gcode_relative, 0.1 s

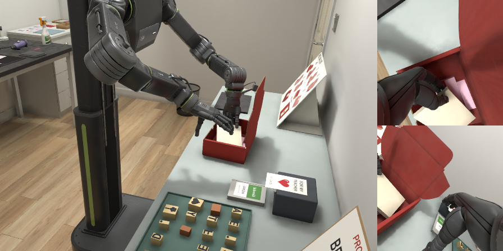R 434 -206 938, 27 2 -96, 96 6 27, 81, tips 12 -19 100, 18 97 100, 3 97 101, -11 98 98, -24 94 81. L 482 17 864, 23 -76 -60, 19 -57 80, 5, tips 14 -28 105, 21 -46 106, 6 -46 105, -8 -36 47, -18 -35 43. Base. Camera 584 -1164 1430, -22 87 -44, 96 26 5

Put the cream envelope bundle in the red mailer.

T2 G91 G1 X-0.4 Y0.4 Z-4.6 A2.5 B0.8 C0.4 S0.0
T2 M100 (index) 0.3 -0.9 0.2
